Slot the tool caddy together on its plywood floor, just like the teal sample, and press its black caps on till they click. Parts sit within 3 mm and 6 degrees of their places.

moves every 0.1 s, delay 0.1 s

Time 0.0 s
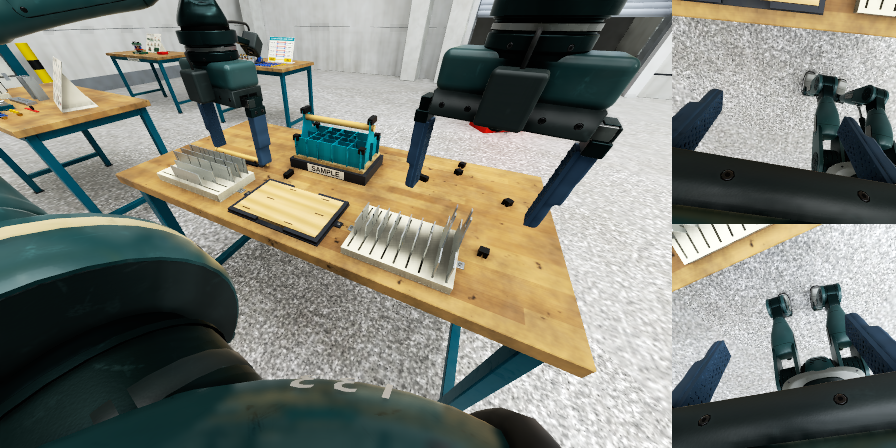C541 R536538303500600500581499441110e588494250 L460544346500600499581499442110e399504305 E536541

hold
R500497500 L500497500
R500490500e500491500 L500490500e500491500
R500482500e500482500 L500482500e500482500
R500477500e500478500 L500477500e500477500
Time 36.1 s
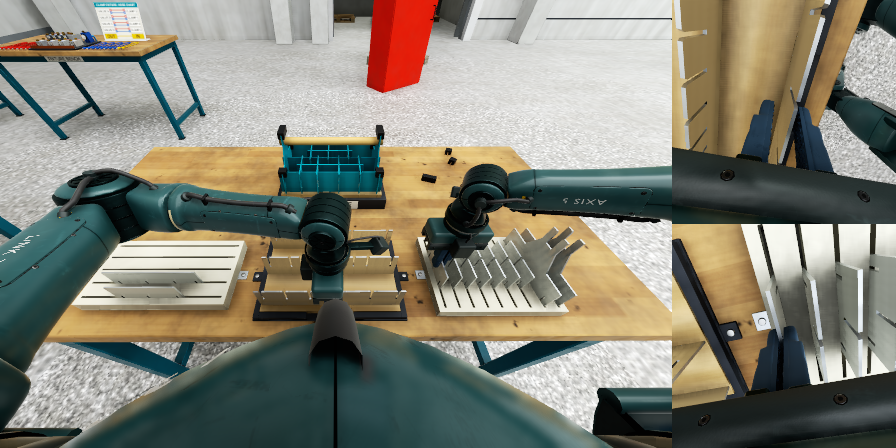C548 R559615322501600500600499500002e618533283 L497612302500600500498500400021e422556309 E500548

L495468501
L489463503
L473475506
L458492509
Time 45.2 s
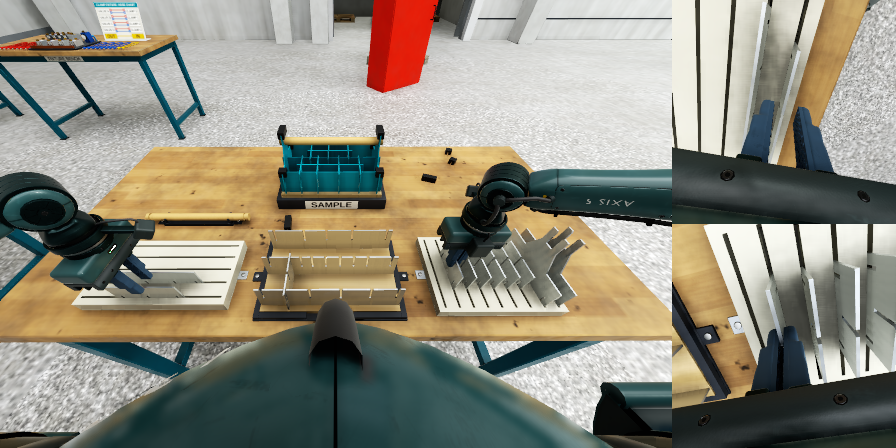C548 R567613321501600499600499500002e622531278 L405606306500600499499499400021e365539243 E500548

R486459497e497482501
R472464494e491483510
R460473491e481484521
R453479490e476485526
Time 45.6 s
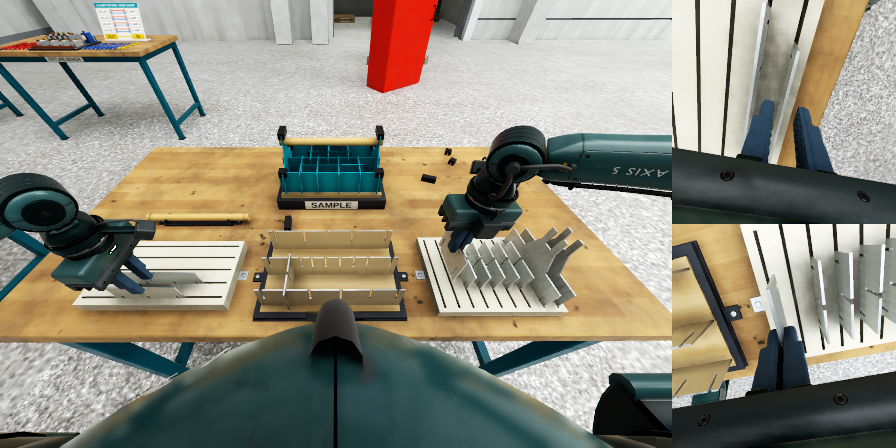C548 R560598320501600500600499500002e620525279 L405606306500600499499499400021e365539244 E500548

R451481489e472484527 L500500500
R450485489e467485528
R450490489e464486527
R450495489
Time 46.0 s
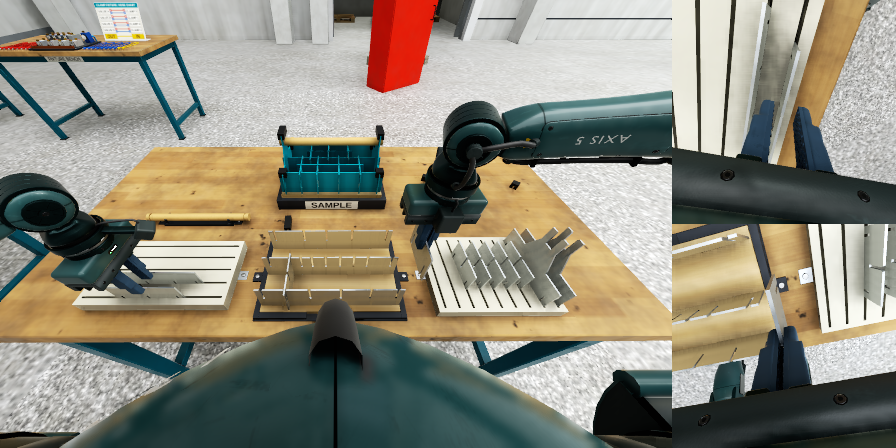C548 R539589316501600500600499500002e607518291 L406606306500600499499499400021e365539244 E500548

R454500490
R467507493
R482511496
R493508498
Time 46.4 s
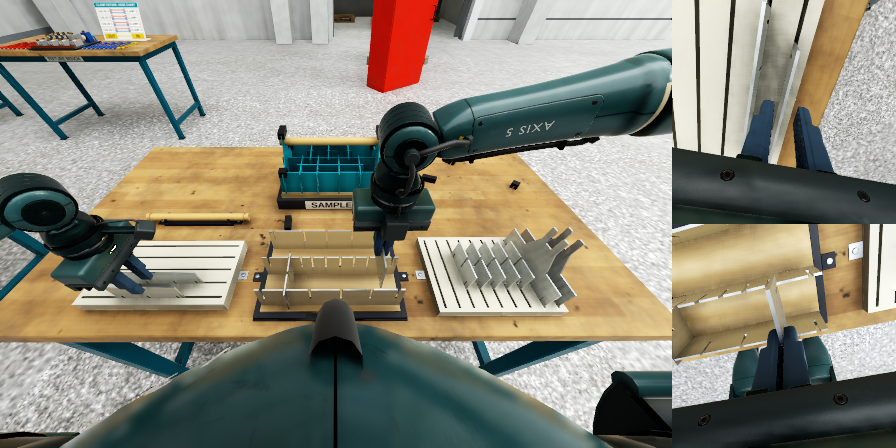C548 R521589312502600500600498500002e592515302 L406606306500600499499499400021e365539244 E500548

hold
hold
hold
R500505500
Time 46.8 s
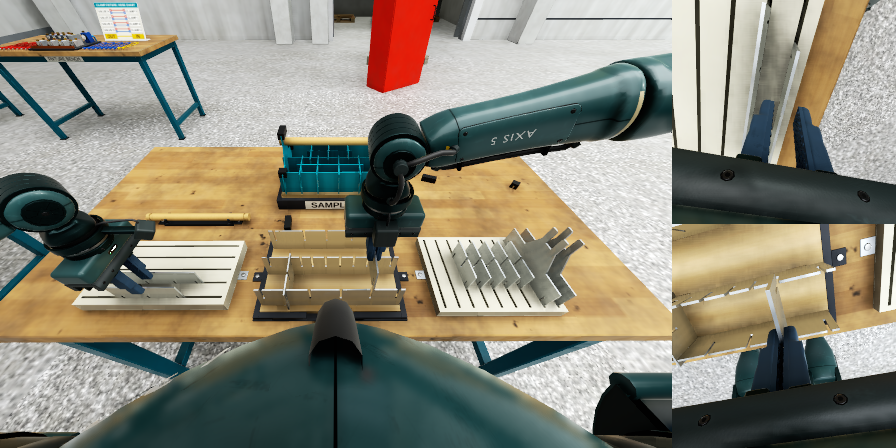C548 R518591312501600500600499500002e590516303 L406606306500600499499499400021e365539244 E500548

R500509500
R500512500
R500513500
R501515500
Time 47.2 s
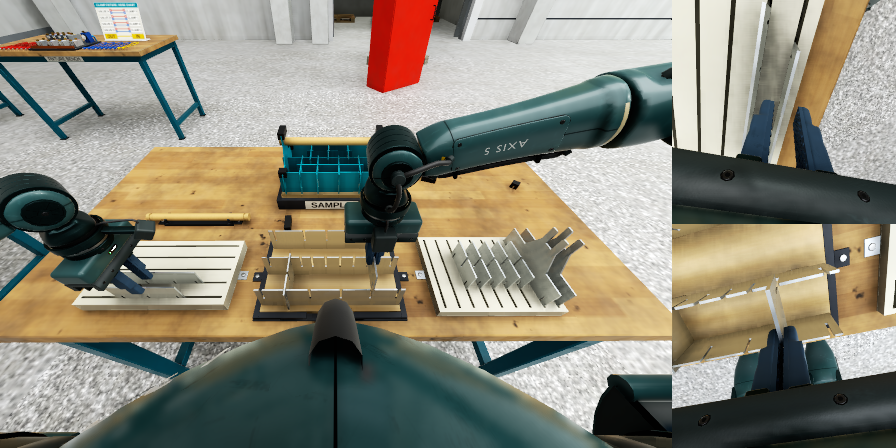C548 R518595311501600500600499500002e589518303 L406606306500600499499499400021e365539243 E500548

R500517500
R500518500
R500518500e497506503
R500518500
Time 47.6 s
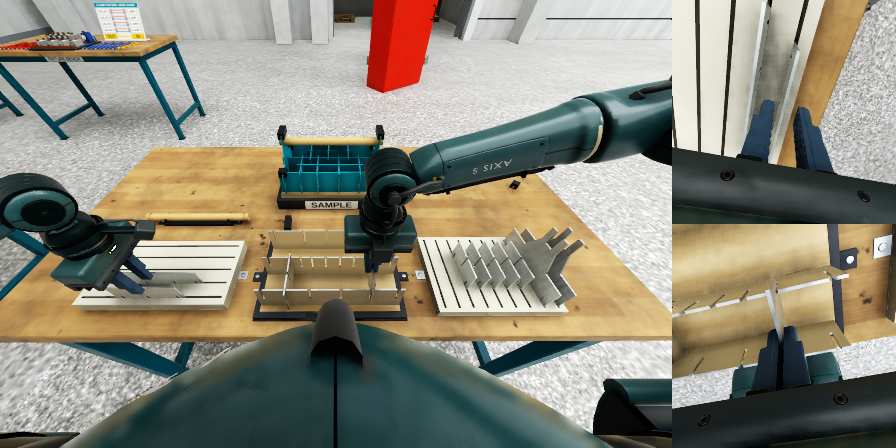C548 R518602311501600500600499500002e589522305 L406606306500600499499499400021e365539243 E500548

R500518500
R500517500
R500515500
R500508500
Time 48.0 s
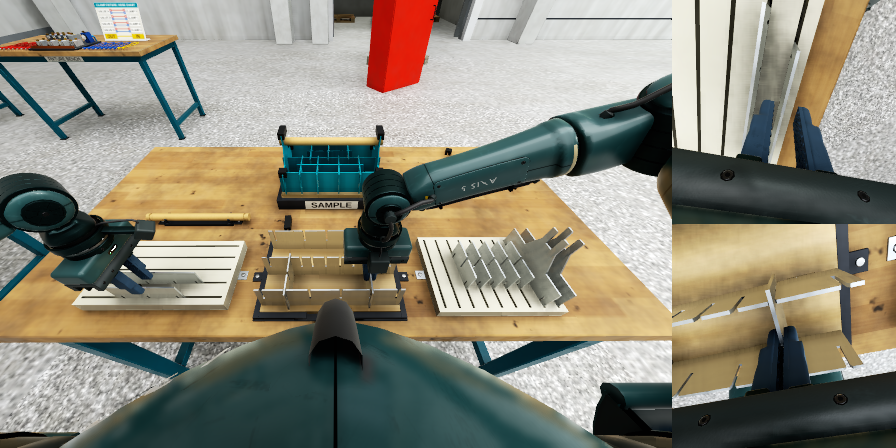C548 R518611311501600500600499500002e587526306 L406606306500600499499499400021e365539243 E500548

hold
R500502500
hold
R500502500501501500518
hold
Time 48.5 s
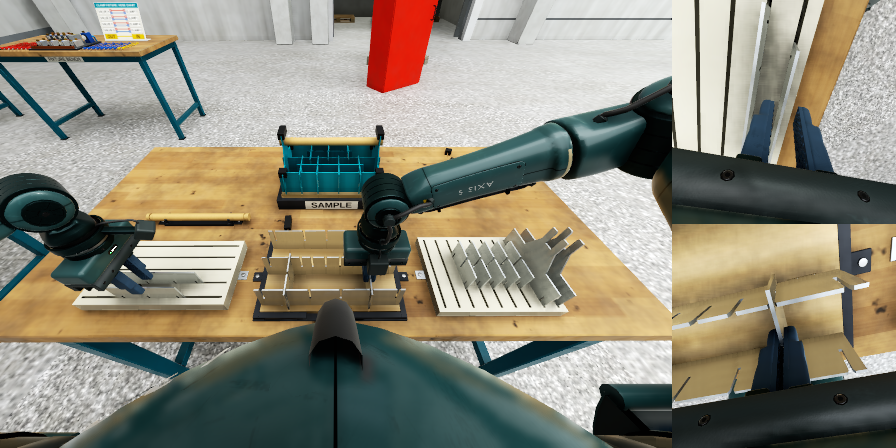C548 R518612311501600500600499500002e587527307 L406606306500600499499499400021e365539244 E500548

R500502500500500501500
hold
R500498500500500500500
R500490500
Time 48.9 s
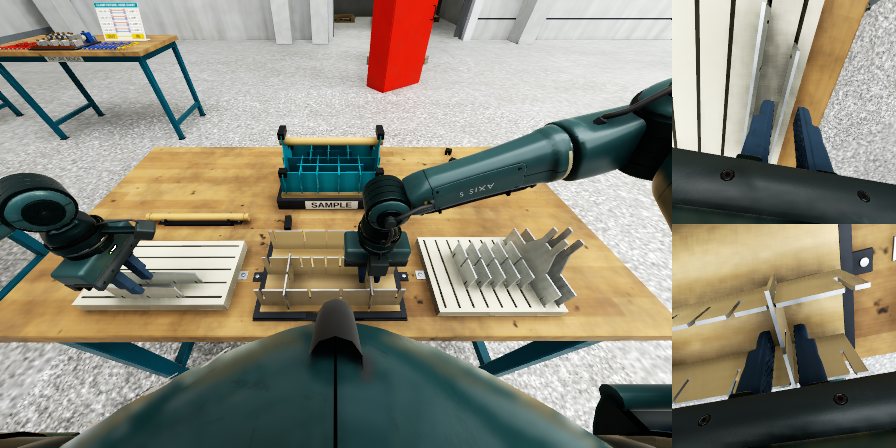C548 R518612311500600500600500499020e587527306 L406606306500600499499499400021e365539244 E500548

R501481500
R505470501
R511466502
R525480505e525488484
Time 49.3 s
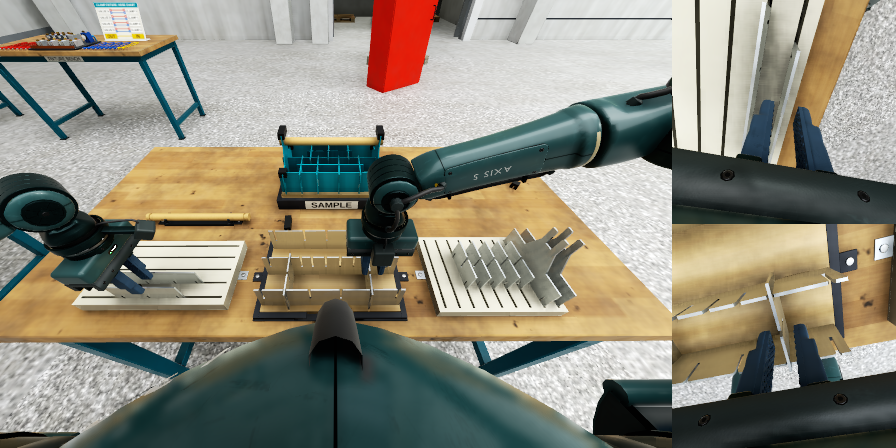C548 R520602312500600500600500499020e589523305 L406606306500600499499499400021e365539244 E500548

R539497508e536498479
R547504509e540504475
R548504509e537505473
R548504509
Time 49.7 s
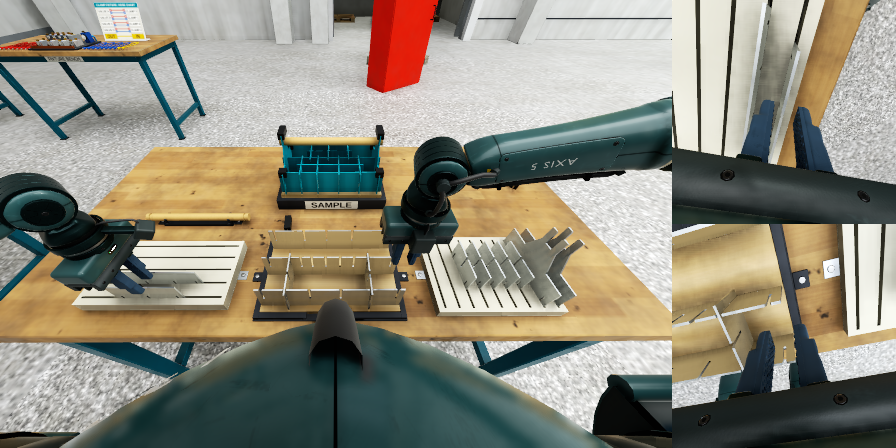C548 R537600315500600500600500499020e603521296 L405606306500600499499499400021e365539243 E500548

R547504509
R547505509
R547505509
R546506509e520507473
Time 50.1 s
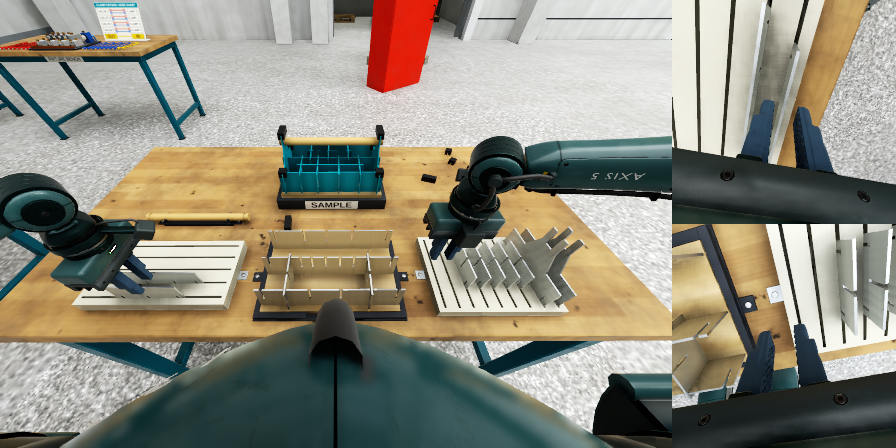C548 R555601318500600500600500499020e618525282 L406606306500600499499499400021e365539243 E500548

R541506508e515505477
R529508506
R517509504
R508507502
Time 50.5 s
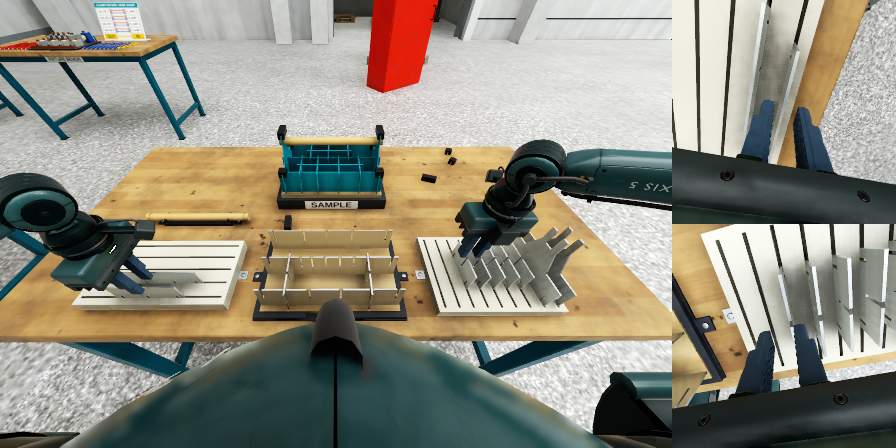C548 R572604321500600499600500499020e625528272 L405606306500600499499499400021e365539244 E500548

hold
hold
hold
R499509500
R500517500
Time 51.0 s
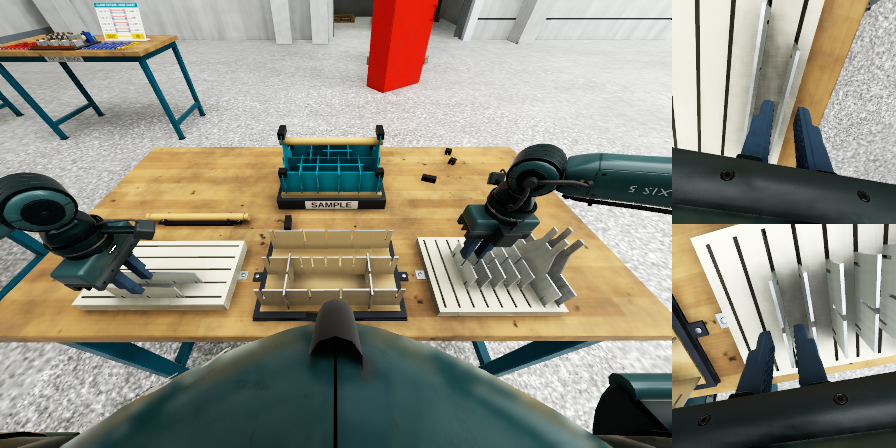C548 R574606321501600500600499499020e625529271 L406606306500600499499499400021e365539243 E500548

R500520500
R500518500
R500511500
hold
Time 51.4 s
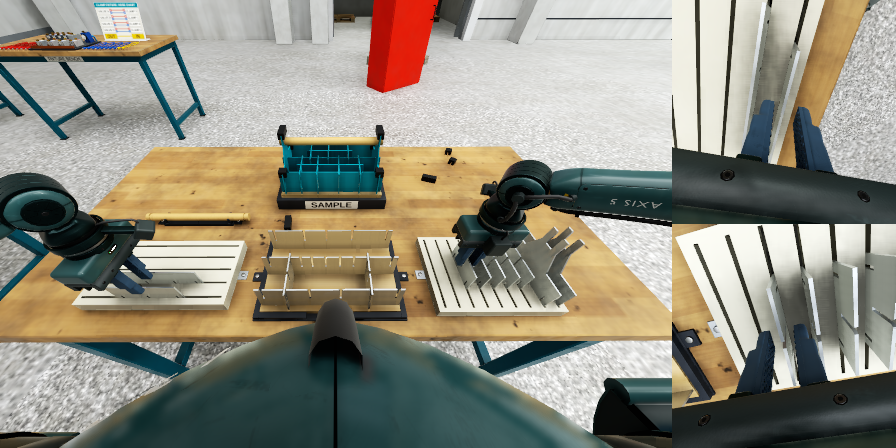C548 R574614321501600499600499499020e624531273 L406606306500600499499499400021e365539243 E500548

hold
R500500500500500500480
hold
hold
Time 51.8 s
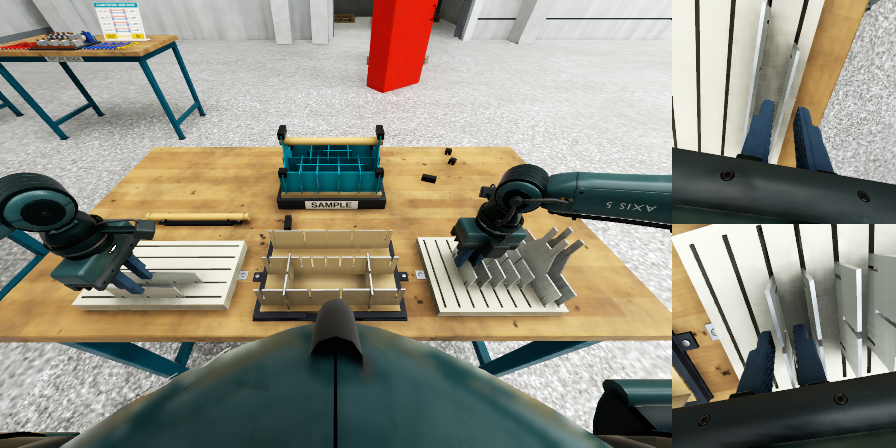C548 R574615321501600500600499499015e624531274 L406606306500600499499499400021e365539244 E500548

hold
R500498500
R500490500
R499479500
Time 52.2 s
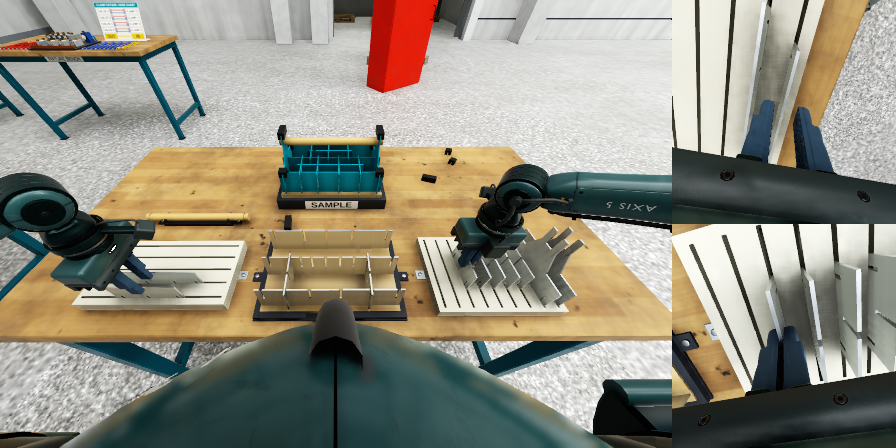C548 R574615321501600499600499499002e624531274 L406606306500600499499499400021e365539243 E500548

R495467500
R488460501e497483501
R473466502
R459475504
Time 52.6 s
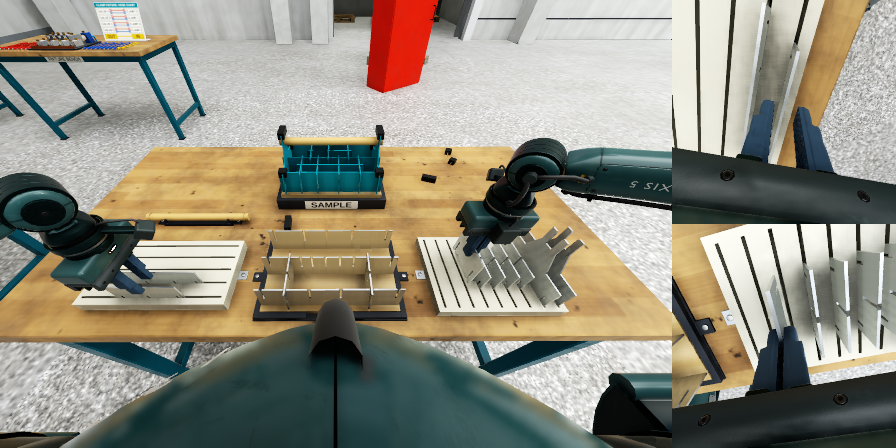C548 R572602322501600500600499499002e624527272 L405606306500600499499499400021e365539244 E500548

R452482505
R451484504
R451485504e468484530
R451486504
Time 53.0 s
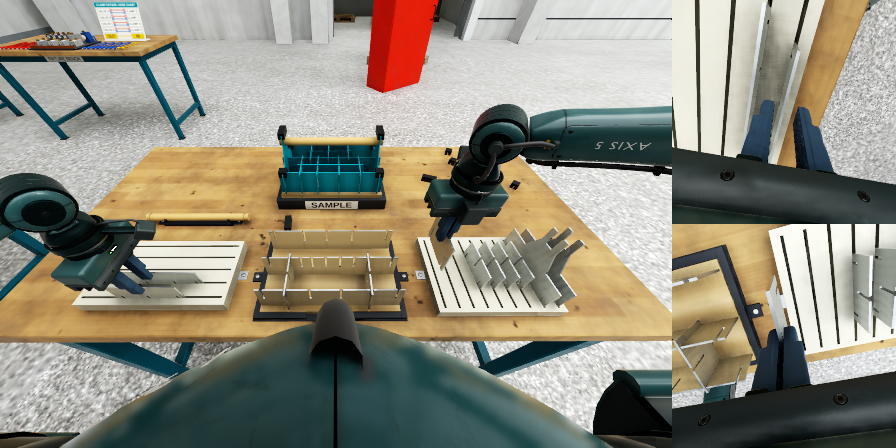C548 R552593324501600499600499499002e614521285 L406606306500600499499499400021e365539243 E500548

R450490504
R449494504
R449497505
R449499505e455496522
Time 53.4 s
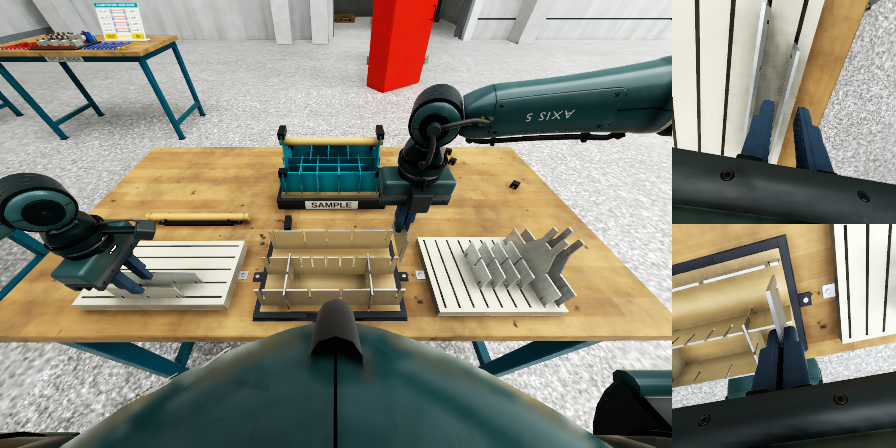C548 R530588326501600500600499499002e598516298 L406606306500600499499499400021e365539244 E500548

R449500504e454497519
R449500504e453499516
R449501504
R449501505
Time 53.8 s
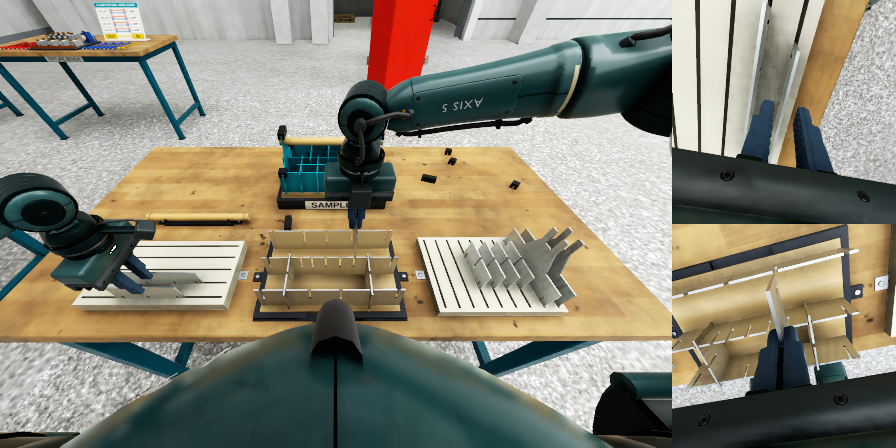C548 R508588328501600500600499499002e577515307 L406606306500600499499499400021e365539244 E500548

R451501505
R455502504
R469506503
R483510502
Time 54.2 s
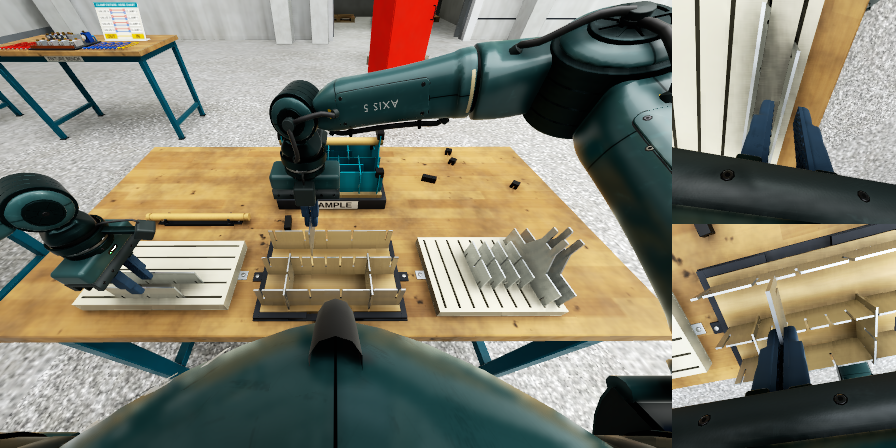C548 R489588330501600500600499499002e557518311 L406606306500600499499499400021e365539244 E500548

R494508501
hold
hold
hold
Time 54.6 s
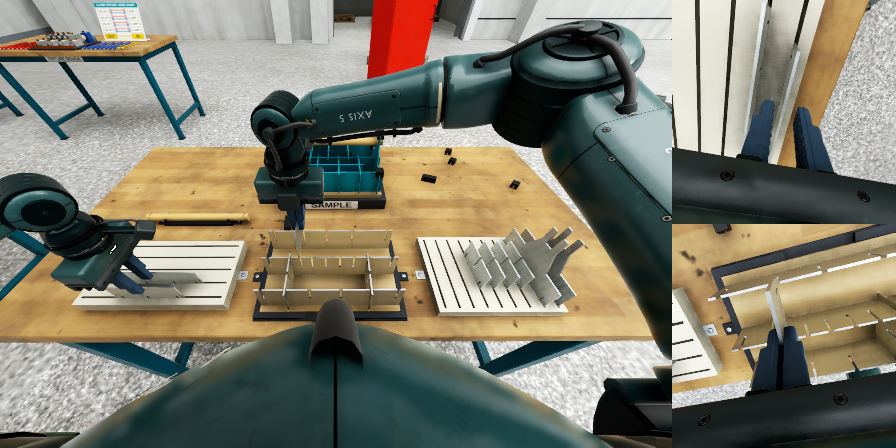C548 R482592331501600500600499499002e552520311 L406606306500600499499499400021e365539244 E500548

R500504500
R500509500
R500512500
R500512500
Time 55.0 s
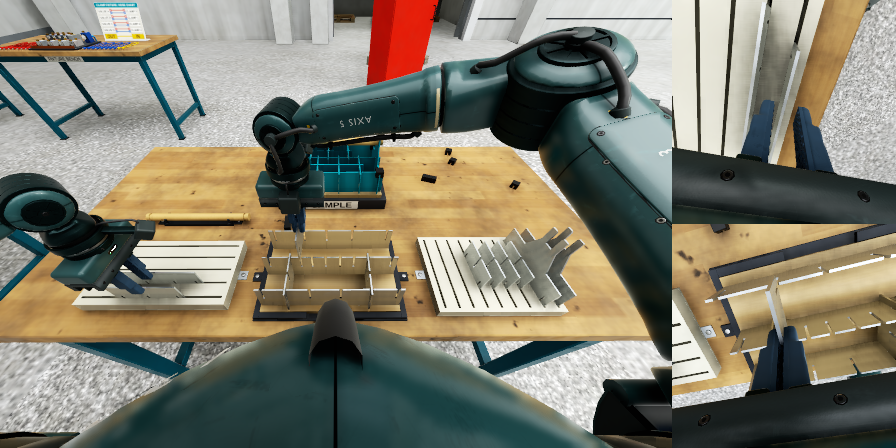C548 R482594331501600500600499499002e552521311 L406606306500600499499499400021e365539243 E500548

R500515500
R500517500
R500518500
R500518500
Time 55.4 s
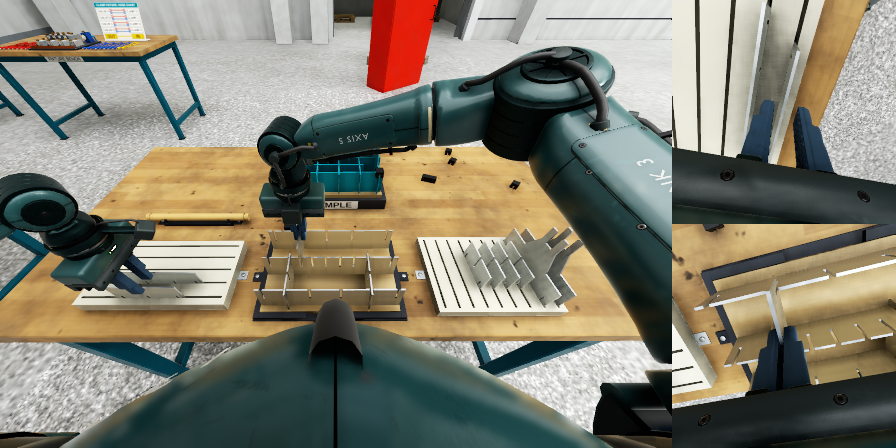C548 R482601330501600500600499499002e551524312 L406606306500600499499499400021e365539243 E500548

R500519500e496507501
R500518500
R500517500
R500515500
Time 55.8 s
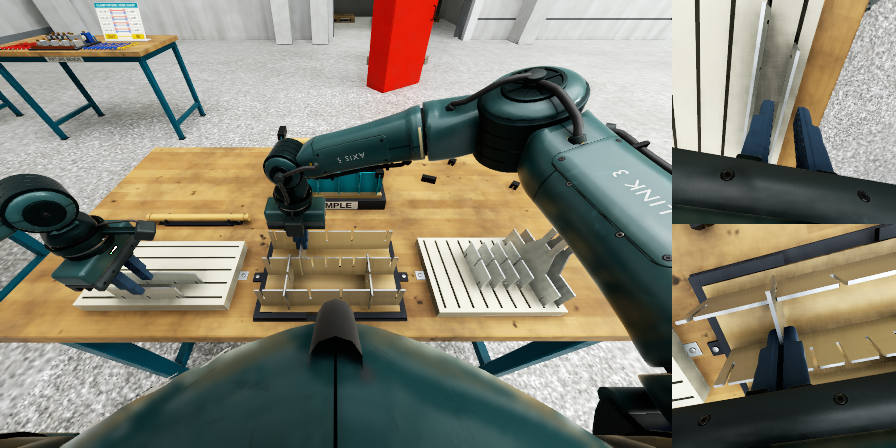C548 R482610330501600500600499499002e550528313 L406606306500600499499499400021e365539244 E500548

R500508500
R500502500
hold
hold
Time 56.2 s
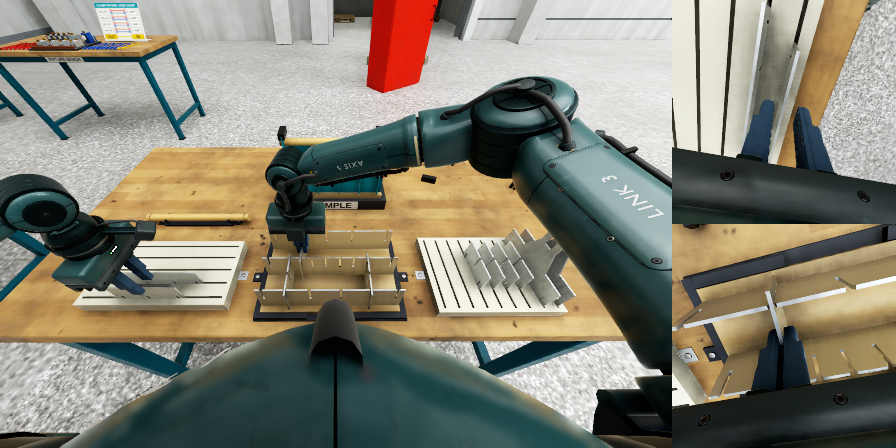C548 R482612331501600500600499499002e550531313 L406606306500600499499499400021e365539244 E500548

hold
R500501500500500500518
hold
R500501500
hold
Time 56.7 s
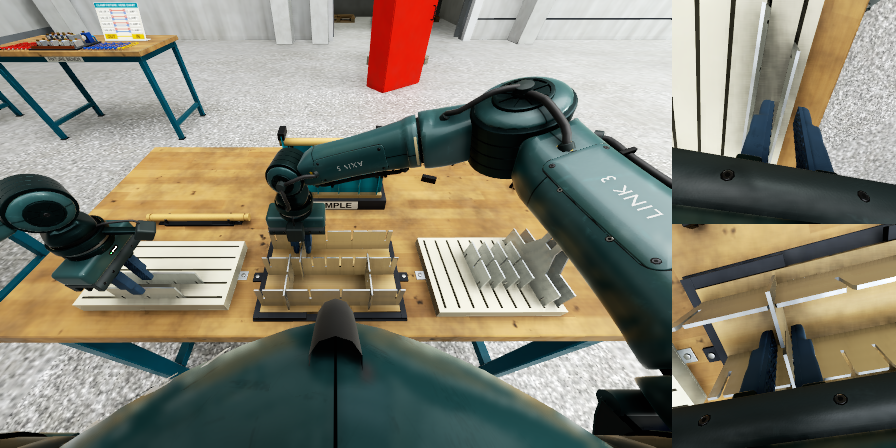C548 R482613330501600500600499499020e550531313 L406606306500600499499499400021e365539244 E500548

R500494500
R500484500
R505473500
R512465499
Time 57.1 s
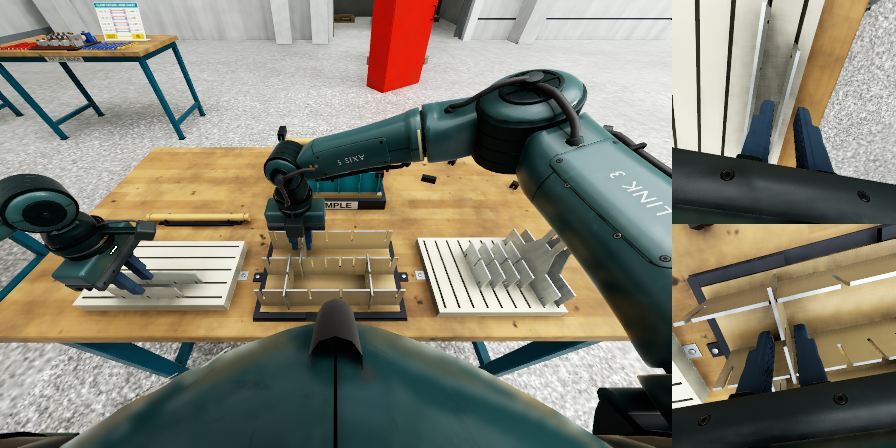C548 R482608330501600500600499499020e550529313 L406606306500600499499499400021e365539244 E500548

R525471498
R540490497
R551503497e546493495
R554506496e547495492
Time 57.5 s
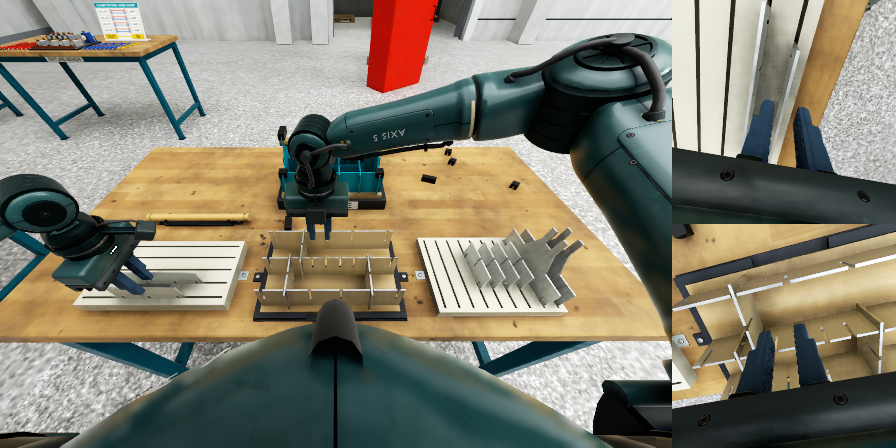C548 R495599329501600500600499499020e562522312 L406606306500600499499499400021e365539244 E500548

R553503495e547496489
R553501496e548496485
R553500496
R553500496
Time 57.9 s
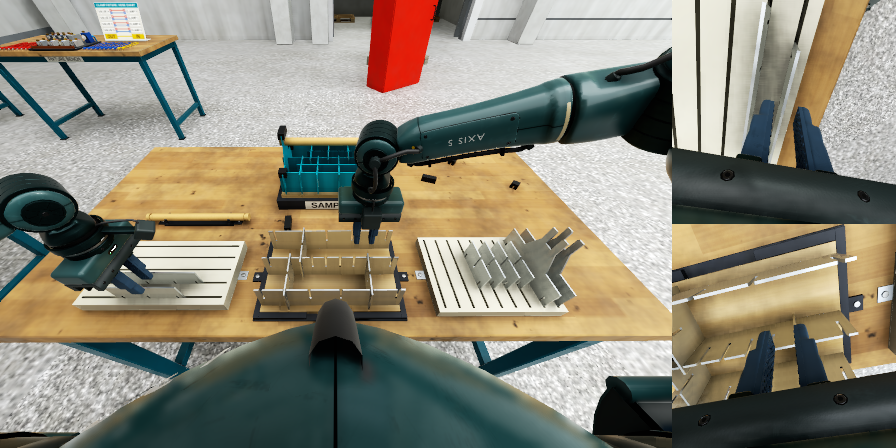C548 R519600327500600500600500499020e584519306 L406606306500600499499499400021e365539243 E500548

R553501496
R553501496
R553502496e539502470
R553503496e536503468
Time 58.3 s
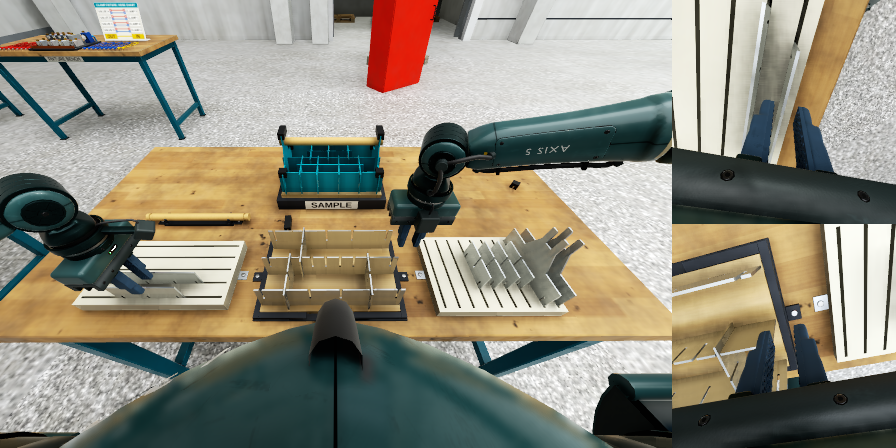C548 R542600325500600500600500499020e604521295 L406606306500600499499499400021e365539243 E500548

R553504496e534506466
R553505496
R552505496
R550505496
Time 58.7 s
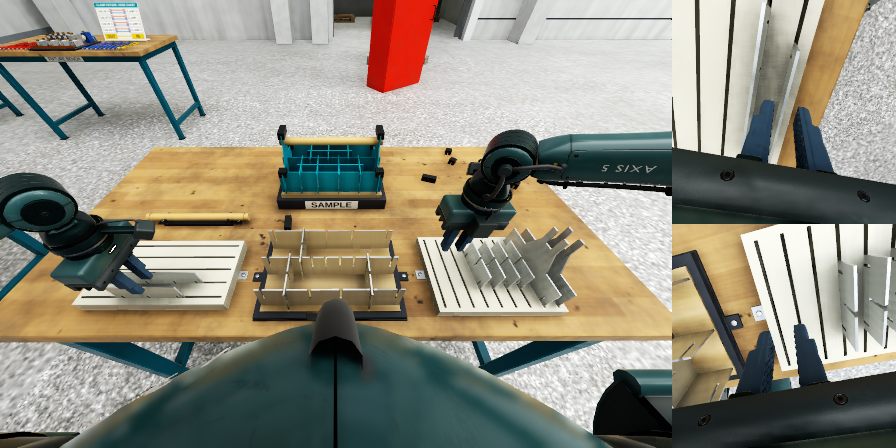C548 R562602323500600500600500499020e619523280 L406606306500600499499499400021e365539243 E500548

R542507497
R528510498
R515509499e505510492
hold
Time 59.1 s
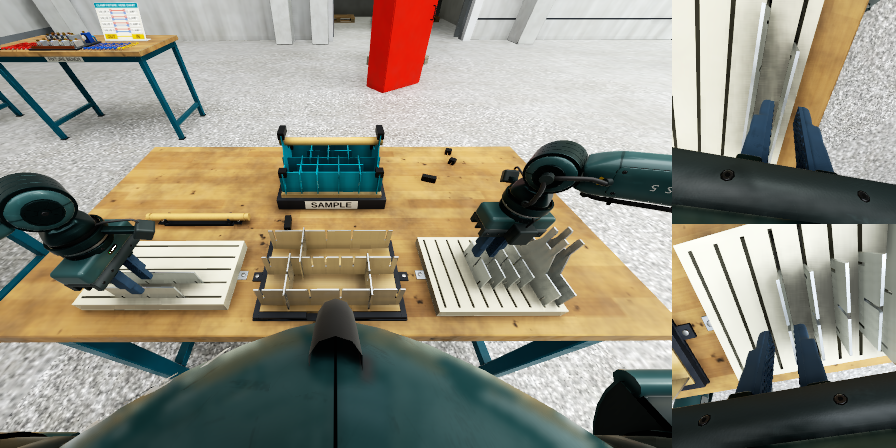C548 R580605322500600500600500499020e627528267 L405606306500600499499499400021e365539244 E500548

hold
hold
R500500500
R500502500
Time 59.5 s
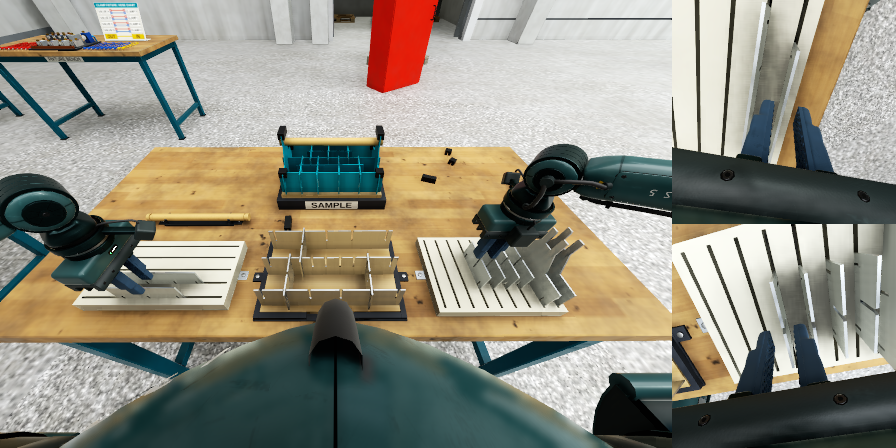C548 R582606322501600499600499499020e628530267 L406606306500600499499499400021e365539244 E500548

R500509500
R500517500
R500520500
R500518500
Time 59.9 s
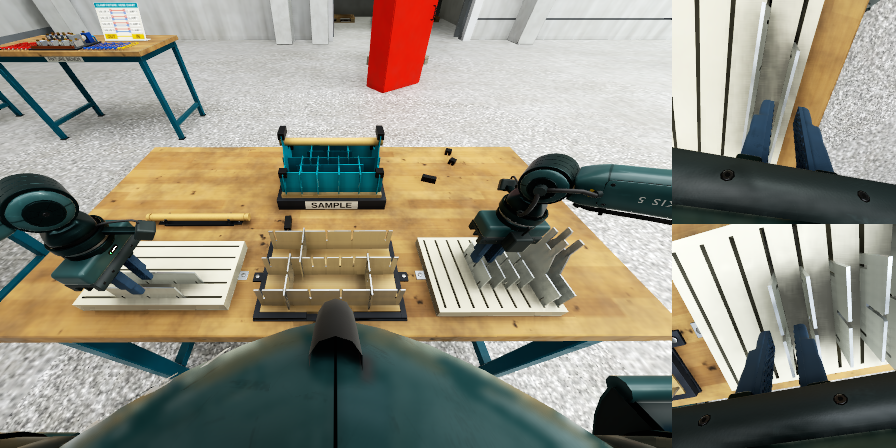C548 R582610321501600499600499499020e627531267 L406606306500600499499499400021e365539244 E500548

R500511500
hold
hold
R500499500500499500480
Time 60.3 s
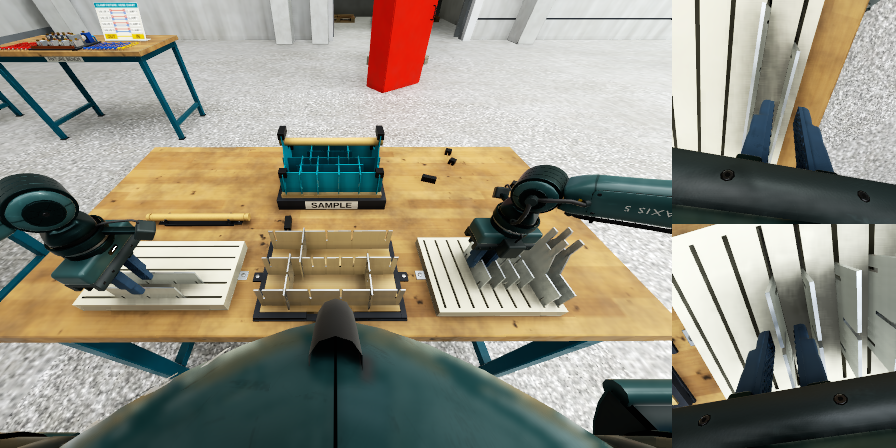C548 R582615321501600499600499499020e627533269 L406606306500600499499499400021e365539244 E500548

hold
hold
hold
R500499500
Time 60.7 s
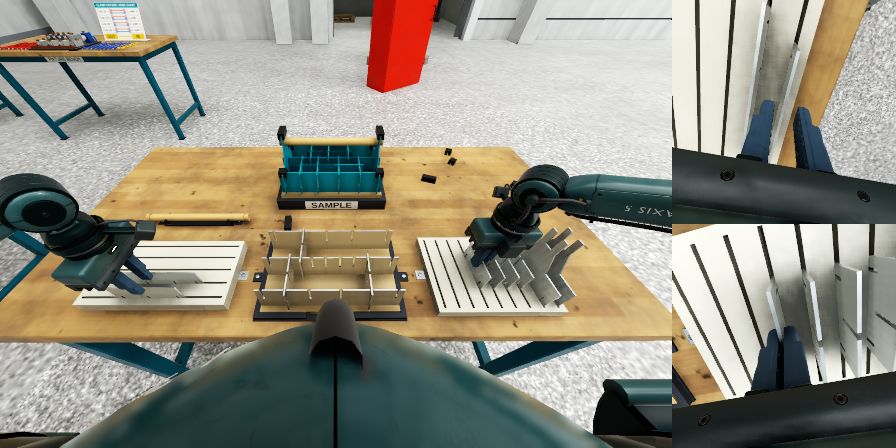C548 R582615321501600499600499500003e627532269 L406606306500600499499499400021e365539244 E500548

R500490500
R499479500
R494467500
R487460501
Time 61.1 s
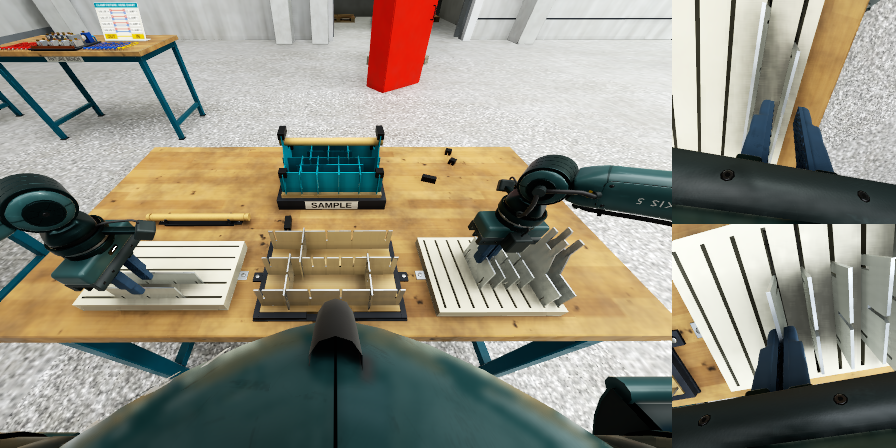C548 R581609321501600499600499500002e627532267 L406606306500600499499499400021e365539244 E500548

R472467503e490482515
R458479505e481483530
R451485506e476485535
R450486506e472484535
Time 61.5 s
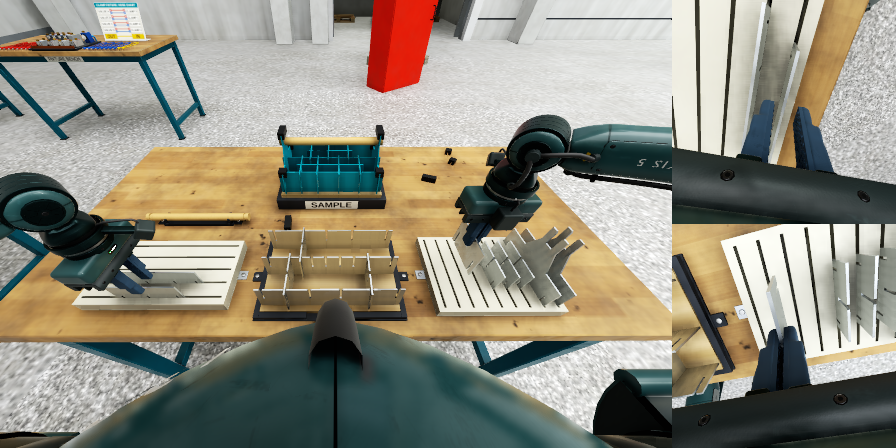C548 R567596323501600499600499500002e624525274 L406606306500600499499499400021e365539243 E500548

R450486506
R450486505
R450489505
R450491506
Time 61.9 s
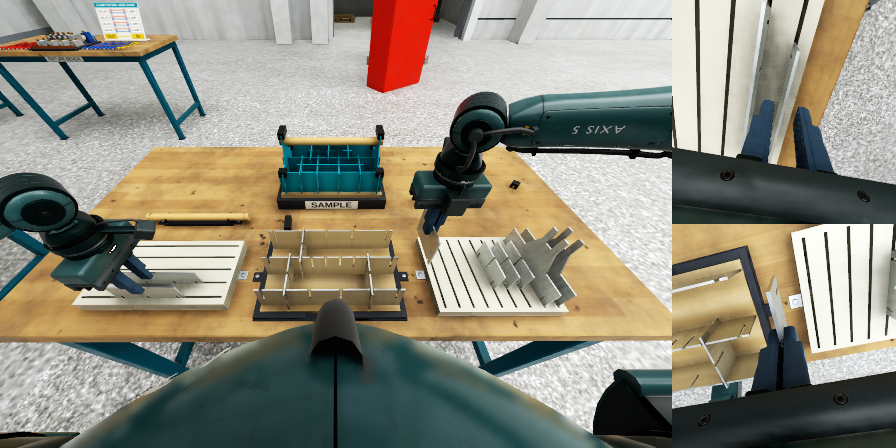C548 R545590326501600500600499500002e610519289 L406606306500600499499499400021e365539244 E500548

R449494506
R449497506e457494525
R450500505e456496522
R454502505e460500518
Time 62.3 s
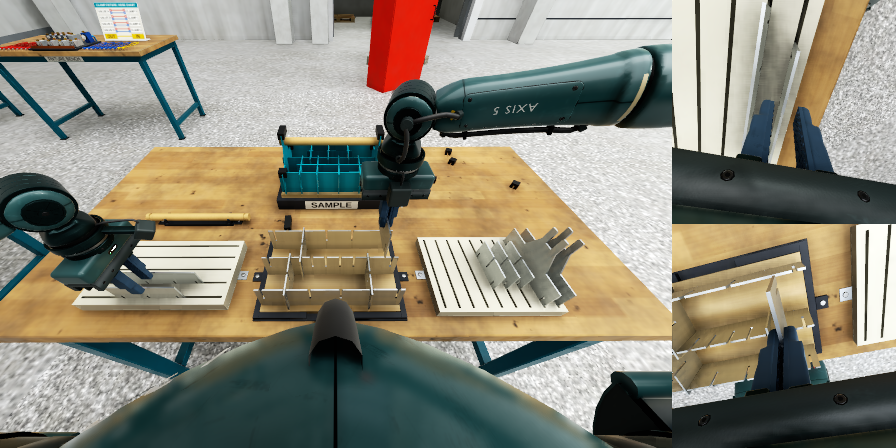C548 R523588329501600500600499500002e593516301 L406606306500600499499499400021e365539244 E500548

R468507503e471503512
R483511502
R494508501
hold
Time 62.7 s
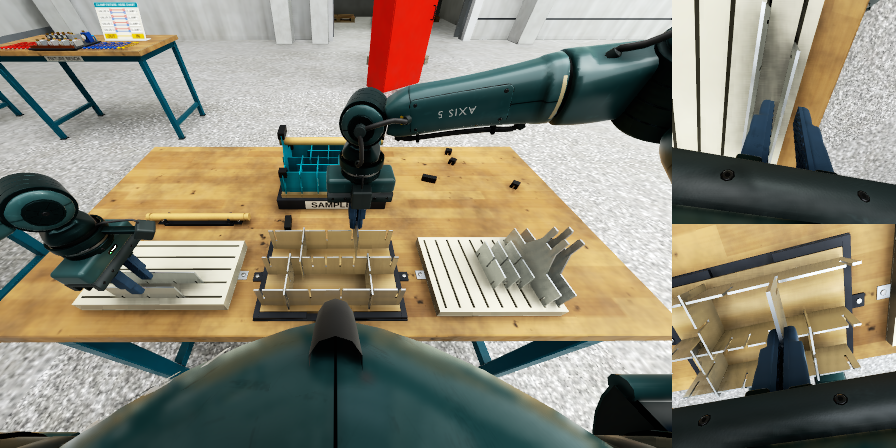C548 R511591330501600500600499500002e580517307 L406606306500600499499499400021e365539244 E500548

R500500500
hold
R500501500
R500504500
R500508500
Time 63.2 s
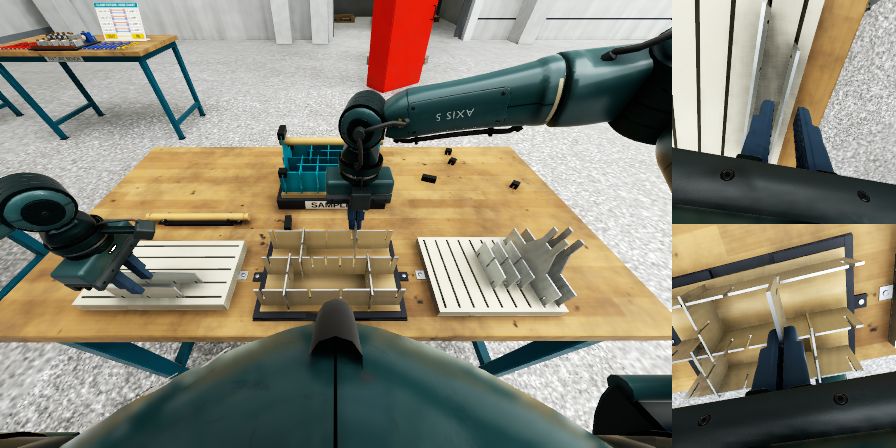C548 R511592330501600500600499500002e579517307 L406606306500600499499499400021e365539243 E500548

R500511501
R500513501
R500515500500501500500
R501517500
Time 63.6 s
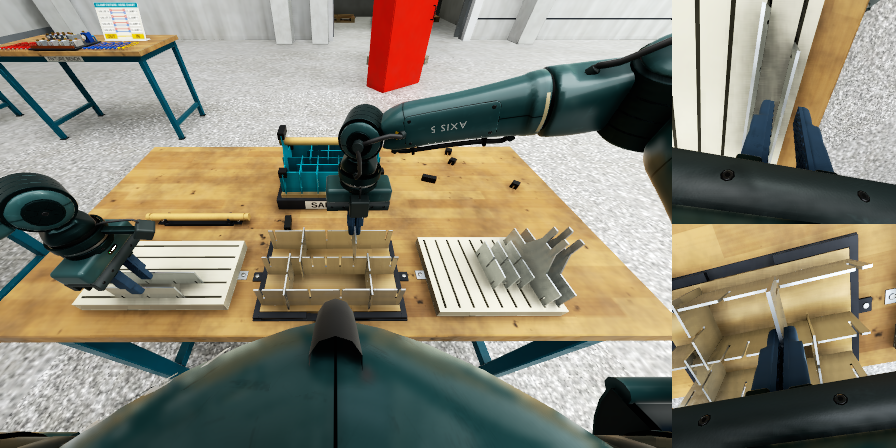C548 R511596331501600500600499500002e579520308 L406606306500600499499499400021e365539243 E500548

R501518500
R500518500
R500518500
R500519500
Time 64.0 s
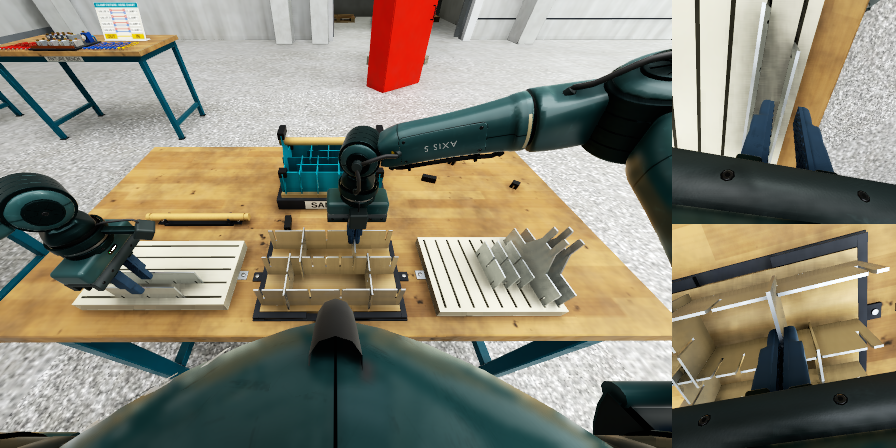C548 R511605331501600500600499499002e578524309 L406606306500600499499499400021e365539243 E500548

R500517500
R500515499
R500508500
R500503500
